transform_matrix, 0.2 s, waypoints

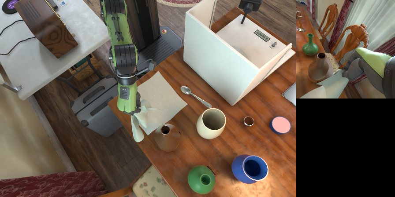R 688 -505 293, 10 7 -99, 59 -81 0, 0, tips 13 36 124, 18 45 124, 6 45 63, -10 43 56. Camera 950 -541 983, -37 12 -92, 61 78 -14
matrix: 0.802 0.589 0.098 0.688 0.585 -0.808 0.069 -0.505 0.120 0.001 -0.993 0.293; gripper: 0.000; thumb: 0.013 0.036 0.124; index: 0.018 0.045 0.124; middle: 0.006 0.045 0.063; ring: -0.010 0.043 0.056

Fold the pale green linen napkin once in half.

matrix: 0.808 0.582 0.092 0.684 0.578 -0.813 0.063 -0.499 0.111 0.002 -0.994 0.292; thumb: 0.021 0.075 0.104; index: 0.026 0.011 0.100
